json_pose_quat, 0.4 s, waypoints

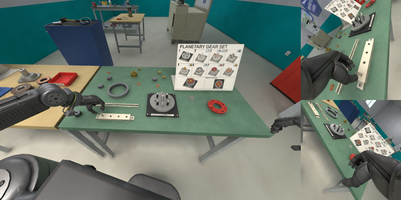R 353 -340 191, 0 0 -100, 82 58 0, 40, tips 13 13 105, 18 66 105, 3 65 105, -10 66 102, -23 68 92. L 358 368 69, 0 0 -100, -89 46 0, 20, tips 13 -23 105, 20 -56 105, 6 -55 106, -8 -34 55, -18 -32 50. Base. Head 16 47. Camera 127 21 493, 65 18 -74, 27 -96 0
{"right": {"position": [0.353, -0.340, 0.191], "rotation": [0.003, 0.460, 0.888, -0.001], "gripper": 0.040, "thumb": [0.013, 0.013, 0.105], "index": [0.018, 0.066, 0.105], "middle": [0.003, 0.065, 0.105], "ring": [-0.010, 0.066, 0.102], "little": [-0.023, 0.068, 0.092]}, "left": {"position": [0.358, 0.368, 0.069], "rotation": [0.001, 0.522, -0.853, 0.000], "gripper": 0.020, "thumb": [0.013, -0.023, 0.105], "index": [0.020, -0.056, 0.105], "middle": [0.006, -0.055, 0.106], "ring": [-0.008, -0.034, 0.055], "little": [-0.018, -0.032, 0.050]}, "base": [0.000, 0.000, 0.000], "head": [0.273, 0.827]}

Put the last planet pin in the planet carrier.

{"right": {"position": [0.353, -0.341, 0.191], "rotation": [0.009, 0.458, 0.889, -0.002], "thumb": [0.013, 0.012, 0.105], "index": [0.018, 0.066, 0.106], "little": [-0.023, 0.067, 0.092]}, "left": {"position": [0.358, 0.367, 0.044]}}
